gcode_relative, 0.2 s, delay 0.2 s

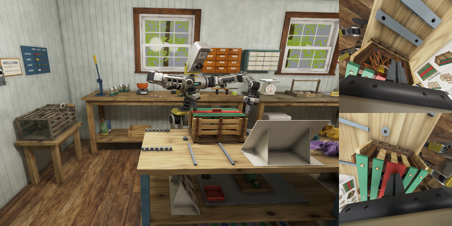R 419 -181 1053, -4 26 -96, -99 -15 -1, 3. L 561 197 1016, 0 -18 -98, 100 -4 1, 3. Base. Camera 1565 -887 1403, -88 38 -28, 40 92 1

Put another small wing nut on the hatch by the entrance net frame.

T1 G91 G1 X0.0 Y0.0 Z0.0 A0.0 B0.0 C0.0 S0.2
T2 G91 G1 X-10.8 Y-32.5 Z18.7 A0.1 B-0.3 C-7.6 S0.0
